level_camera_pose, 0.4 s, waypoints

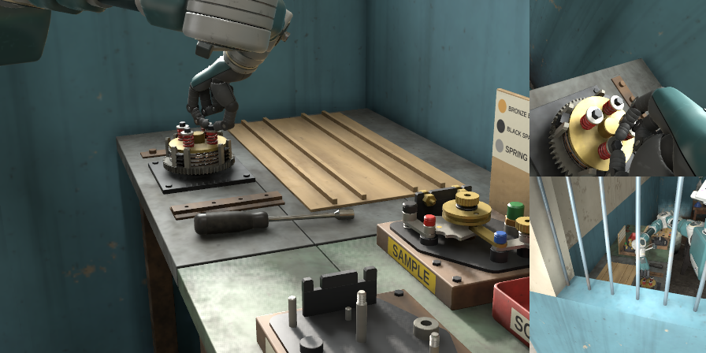R -100 337 1215, -3 100 4, -72 -5 70, 4, tips 15 33 106, 19 60 108, 7 45 63, -10 41 57, -22 42 51. Base. Camera 411, -1 33 94, 100 3 0
R475584554497600504428495570004t500500500i500500500m500500500r500500500l500500500 B500500500

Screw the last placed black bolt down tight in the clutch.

R475584554497600504428495569008t500498501i499504500m500499505r500499504l500499502
